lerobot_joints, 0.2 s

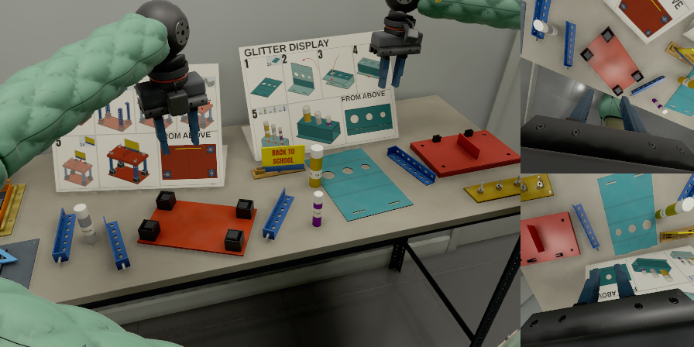R joints 120 53 -104 101 -65 95 -121, 747 -297 206, -6 9 -99, 20 98 7, 27. L joints 131 51 -111 108 117 -93 51, 689 261 247, 0 0 -100, -3 -100 0, 47. Torso joints 474. Camera 11 438 679, 72 -36 -60, -47 -88 -3
{"right_j1.pos": 119.7, "right_j2.pos": 52.8, "right_j3.pos": -104.1, "right_j4.pos": 100.6, "right_j5.pos": -65.3, "right_j6.pos": 94.9, "right_j7.pos": -121.3, "right_grip.pos": 24, "left_j1.pos": 131.2, "left_j2.pos": 50.9, "left_j3.pos": -111.5, "left_j4.pos": 108.4, "left_j5.pos": 117.0, "left_j6.pos": -93.3, "left_j7.pos": 51.4, "left_grip.pos": 43, "t1.pos": 473.6}

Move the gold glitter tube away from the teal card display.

{"right_j1.pos": 119.0, "right_j2.pos": 54.6, "right_j3.pos": -104.4, "right_j4.pos": 102.9, "right_j5.pos": -61.8, "right_j6.pos": 92.1, "right_j7.pos": -111.7, "right_grip.pos": 24, "left_j1.pos": 129.3, "left_j2.pos": 46.1, "left_j3.pos": -110.7, "left_j4.pos": 108.6, "left_j5.pos": 117.5, "left_j6.pos": -90.3, "left_j7.pos": 54.1, "left_grip.pos": 43, "t1.pos": 472.5}
